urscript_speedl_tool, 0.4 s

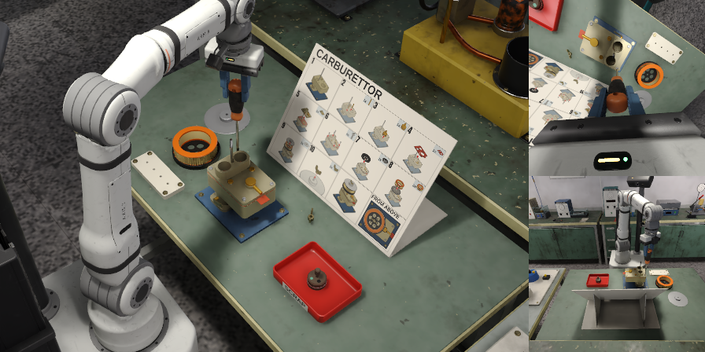R -63 1010 1177, 0 100 -1, -95 0 31, 31. Base. Camera 1292, 0 73 68, 100 0 0

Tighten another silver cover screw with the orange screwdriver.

speedl(in_tool([0.000, 0.000, -0.016, 0.00, 0.01, -1.30]), a=5)
rq_move(255)
set_base([0.000, 0.000, 0.000])
